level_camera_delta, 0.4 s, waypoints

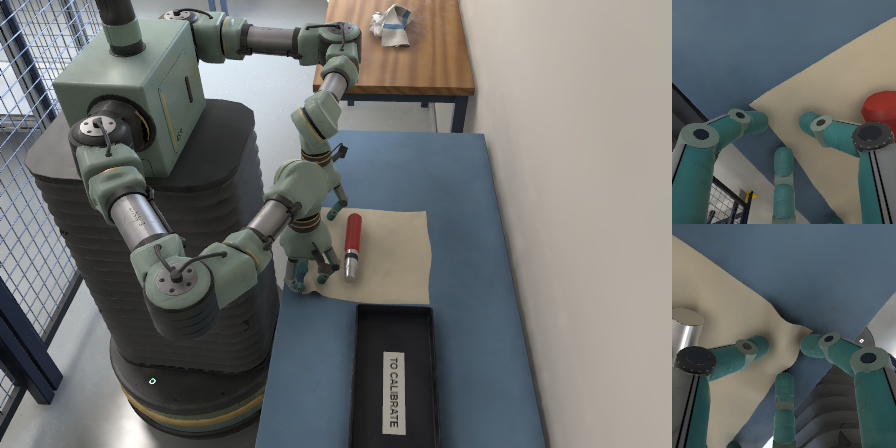R -70 846 729, 0 100 0, -99 0 10, 33, tips 0 -23 147, 21 12 147, -22 13 147. L -53 846 909, 0 100 0, 99 0 -10, 31, tips 0 23 146, 21 -12 147, -21 -12 147. Base. Camera 1661, -1 69 72, 100 2 0

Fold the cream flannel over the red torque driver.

R506502500500501500486t500508500i494496500m506496500 L506502500500501500487t500494500i494504500m506504500 B499501500
